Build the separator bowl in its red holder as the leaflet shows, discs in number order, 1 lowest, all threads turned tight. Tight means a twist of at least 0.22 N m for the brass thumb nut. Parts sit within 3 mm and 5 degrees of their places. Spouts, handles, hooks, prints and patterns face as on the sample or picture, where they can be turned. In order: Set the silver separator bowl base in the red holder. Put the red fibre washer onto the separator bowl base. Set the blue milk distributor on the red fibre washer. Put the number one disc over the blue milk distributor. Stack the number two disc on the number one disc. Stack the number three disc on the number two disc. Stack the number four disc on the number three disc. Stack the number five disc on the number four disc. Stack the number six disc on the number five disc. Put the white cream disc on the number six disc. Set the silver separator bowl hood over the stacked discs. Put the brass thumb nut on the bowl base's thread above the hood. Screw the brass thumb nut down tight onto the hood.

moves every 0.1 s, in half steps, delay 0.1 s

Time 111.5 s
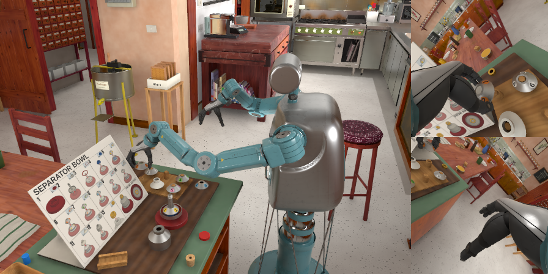C525 R508670647500600500405500530096t515488623i521606624m504606625e574663683 L427687577499600500597501476059t515491625i521417626m504417625e500659521

L568482427499514497500
L568496422499512497500
L565502419499512497500
L560502416501512498500
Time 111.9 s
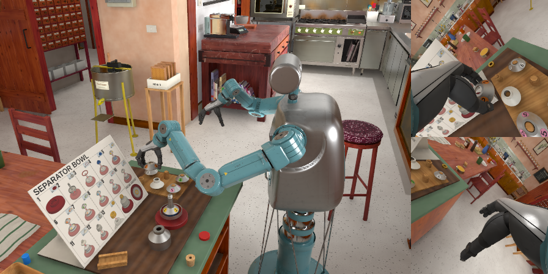C525 R508670647500600500405500530096t515488623i521606624m504606625e574663683 L443682560499600500594500465059t515491625i521417626m504417625e504669498

L553502412501510498500
L548502408499510497500
L545504406499512497500e540500403
L540504406499512497500
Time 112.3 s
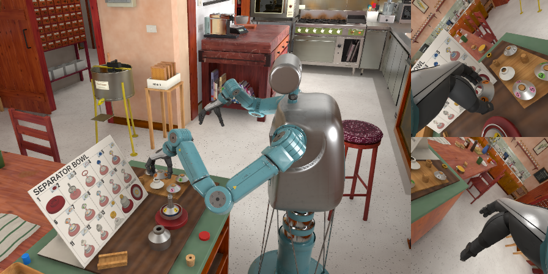C525 R508670647500600500405500530096t515488623i521606624m504606625e574663683 L454682541499600500590501457059t515491625i521417626m504417625e513673478

L535508408498512499500
L531516415500512500500
L522526442501510498500
L512530468501506498500
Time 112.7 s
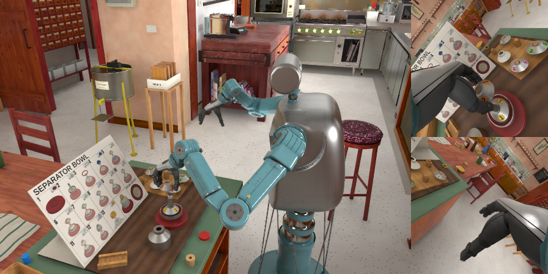C525 R508670647500600500405500530096t515488623i521606624m504606625e574663683 L461684524499600500587501450059t515491625i521417626m504417625e522671463

L504522488
L502508496498500499500t501493500
L500500500
hold
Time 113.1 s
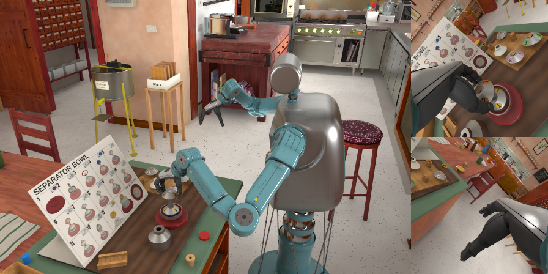C525 R508670647500600500405500530096t515488623i521606624m504606625e574663683 L463688520500600500585500447059t515491625i521417626m504417625e526672459

hold
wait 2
L498502499500498500500
L498506499500494500500
L498512499
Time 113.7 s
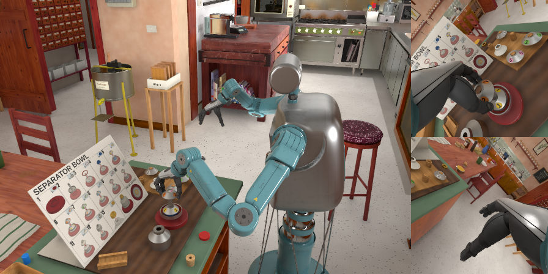C525 R508670647500600500405500530096t515488623i521606624m504606625e574663683 L463688520500600500585500448059t516491625i521417626m504417625e526672459

L500516500500498500500
L500518500
L500520500
L500528500
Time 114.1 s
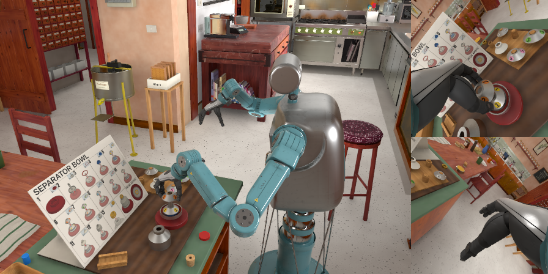C525 R508670647500600500405500530096t515488623i521606624m504606625e574663683 L463691520500600500587500450059t516491625i521417626m504417625e527673459

L500538500
L500544500
L500544500
L500536500
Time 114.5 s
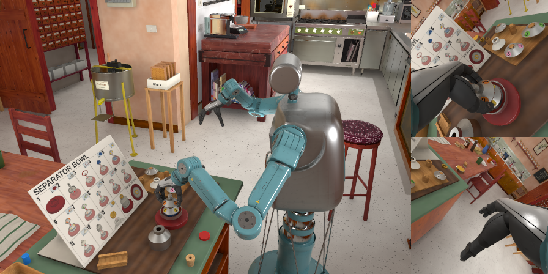C525 R508670647500600500405500530096t515488623i521606624m504606625e574663683 L463700520500600500587500450059t516491625i521417626m504417625e531676459

L500524500
L500512500
hold
hold
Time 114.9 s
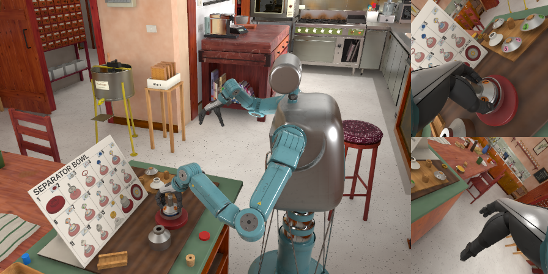C525 R508670647500600500405500530096t515488623i521606624m504606625e574663683 L463704520500600500587500450059t516491625i521417626m504417625e532677459

Lt500495500i500503500m500502500
Lt500498500i500501500m500501500
Lt500501500i500499500m500499500
L500500500500502500500t500502500i500499500
L500496500t500502500i500498500m500498500
L500490500502502501500t500503500i500497500m500497500
L500474500502504501500t500505500i500494500m500493500
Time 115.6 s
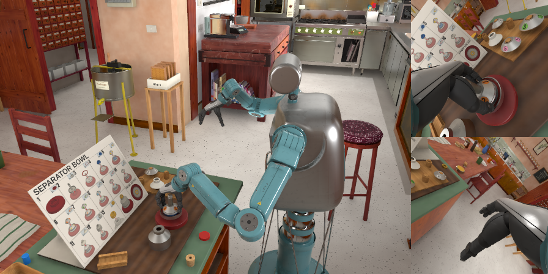C525 R508670647500600500405500530096t515488623i521606624m504606625e574663683 L463704520500600500586500449062t515493625i521416626m504416626e532677459

L500454500500504500500t500504500
L500430500498506499500i500496500
L502416505500508500500
L506432537500510500500
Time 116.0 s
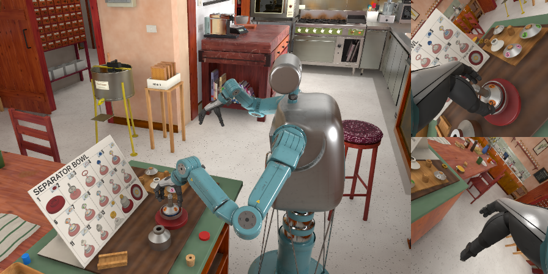C525 R508670647500600500405500530096t515488623i521606624m504606625e574663683 L463694520500600500584500447072t515497625i521410626m504409626e529674458

L510460570500512500500
L511486593500512500500
L513504598500512500500
L513514598500510500500
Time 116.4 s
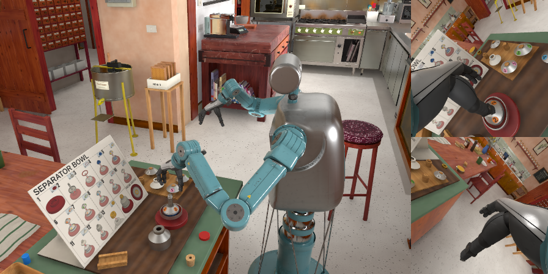C525 R508670647500600500405500530096t515488623i521606624m504606625e574663683 L464685533500600500580500440073t515497625i521409626m504409626e519672467

L515516599500510500500
L515518599500510500500
L513518598502510501500
L513518598502508501500
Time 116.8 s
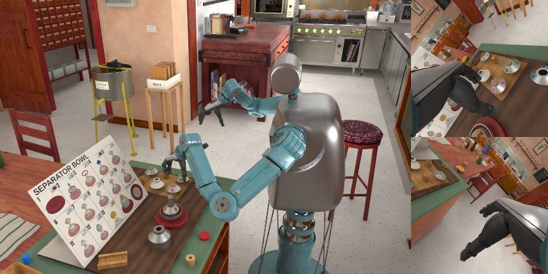C525 R508670647500600500405500530096t515488623i521606624m504606625e574662683 L467688554500600499575499434073t515497625i521409626m504409626e513676483

L514518597500508500500
L514522592500510500500
L513528585502512501500
L509532558502508501500
